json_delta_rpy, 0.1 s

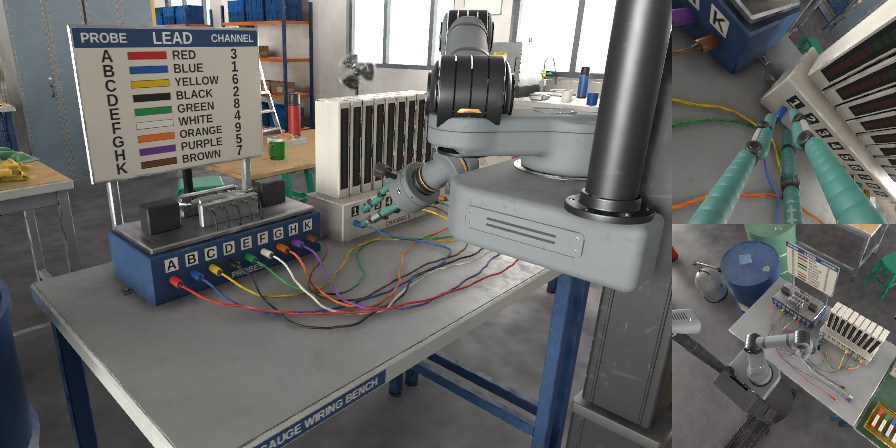R 570 -125 74, 81 -3 -59, 59 -1 81, 27. Base. Camera -257 768 480, 69 -65 -33, -69 -73 0

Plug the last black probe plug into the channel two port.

{"arm": {"position": {"x": -12.5, "y": -6.7, "z": 7.8}, "rotation": {"roll": 0.0, "pitch": 0.0, "yaw": -3.9}}}
